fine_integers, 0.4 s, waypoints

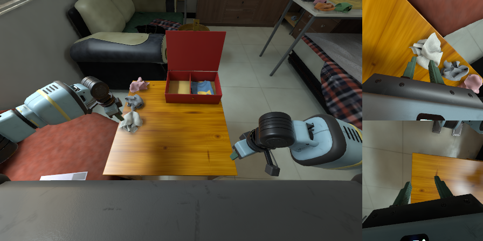R 348 -237 737, 0 0 -100, -33 94 0, 59. L 572 326 677, 4 -4 -100, 89 45 1, 32. Base. Head 0 58. Camera 207 0 1217, 53 0 -85, 0 -100 0
34779,-23696,73665,5320,-30950,-37,5911,57227,32552,67689,16237,26292,-233,3200,0,0,0,-8,10139

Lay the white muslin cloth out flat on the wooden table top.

34783,-23692,73660,5321,-30948,-37,5911,58011,37547,61700,20978,23351,-31,3899,-5,9,-1,-5,10136
